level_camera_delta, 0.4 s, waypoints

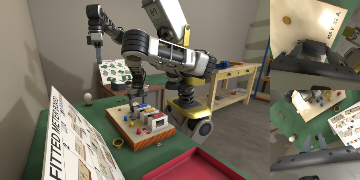R -172 52 645, 0 100 1, 22 1 -98, 23. L 11 323 706, 0 100 -1, 87 1 49, 74. Base. Camera 1183, 0 29 96, 100 2 0

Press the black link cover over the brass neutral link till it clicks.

R500500500 L499499501500500500510 B500500500
